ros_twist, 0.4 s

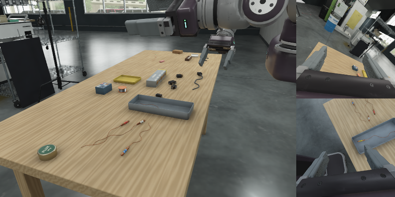R 344 -45 214, 3 68 -73, 100 -6 -2, 94. L 360 399 415, 99 12 -7, 14 -90 40, 94. Base. Camera 78 777 431, 54 -74 -41, -81 -58 -2

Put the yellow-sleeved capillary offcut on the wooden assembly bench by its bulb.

right_twist: {linear: {x: 0.001, y: -0.002, z: 0.000}, angular: {x: 0.00, y: 0.00, z: 0.00}}
right_gripper: {position: 0.094}
left_twist: {linear: {x: 0.001, y: -0.002, z: 0.000}, angular: {x: 0.00, y: 0.00, z: 0.00}}
left_gripper: {position: 0.094}
cmd_vel: {linear: {x: 0.145, y: -0.164}, angular: {z: 0.564}}
